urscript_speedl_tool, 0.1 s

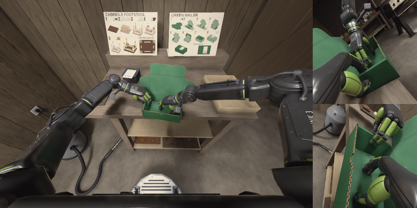R 66 531 403, 1 100 1, -85 0 53, 54, tips 16 15 124, 24 84 125, 6 83 125, -10 40 66, -21 39 60. L -68 496 441, 40 92 -5, -90 40 15, 9, tips 16 -38 122, 23 -62 125, 9 -63 125, -10 -42 57, -22 -41 51. Base. Head 0 49. Camera 1409, 0 75 66, 100 0 0

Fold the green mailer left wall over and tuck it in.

speedl(in_tool([-0.015, -0.056, -0.005, 0.00, 0.00, 0.00]), a=5) # right
rq_move(108) # right
set_thumb([-0.005, -0.029, 0.000]) # right
set_index([0.000, 0.000, 0.000]) # right
set_middle([0.000, 0.000, 0.000]) # right
set_ring([0.000, 0.000, 0.000]) # right
set_little([0.000, 0.000, 0.000]) # right
speedl(in_tool([0.000, -0.005, -0.003, -0.36, 0.00, 0.02]), a=5) # left
rq_move(254) # left
set_thumb([0.000, 0.000, 0.000]) # left
set_index([0.000, 0.000, 0.000]) # left
set_middle([0.000, 0.000, 0.000]) # left
set_ring([0.000, 0.000, 0.000]) # left
set_little([0.000, 0.000, 0.000]) # left
set_base([0.000, 0.000, 0.00])
set_head([0.00, 0.00])
